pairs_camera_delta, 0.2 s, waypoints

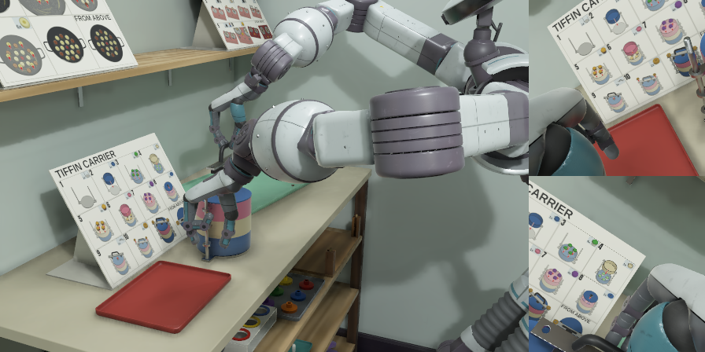R -100 -90 1557, -2 96 29, -91 -14 38, 7, tips 21 42 153, 29 69 154, 5 70 154. L -120 135 1260, -2 96 29, 97 8 -22, 28, tips 21 -25 153, 22 -91 155, 9 -54 93. Base. Camera 635, 1 -96 -29

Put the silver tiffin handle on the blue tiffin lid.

R: position x=-2 y=-7 z=-55 rotation rx=+0.1 ry=+0.0 rz=-0.3 grip=-7 thumb thumb_x=+1 thumb_y=+11 thumb_z=-3 index index_x=+0 index_y=-8 index_z=-3 middle middle_x=+0 middle_y=-3 middle_z=-2 | L: position x=+0 y=+0 z=+0 rotation rx=+0.1 ry=+0.0 rz=+0.0 grip=+1 thumb thumb_x=+0 thumb_y=+0 thumb_z=+0 index index_x=+0 index_y=+0 index_z=+0 middle middle_x=+0 middle_y=+0 middle_z=+0 | base forward=+0 left=+0 turn_left=+0.0
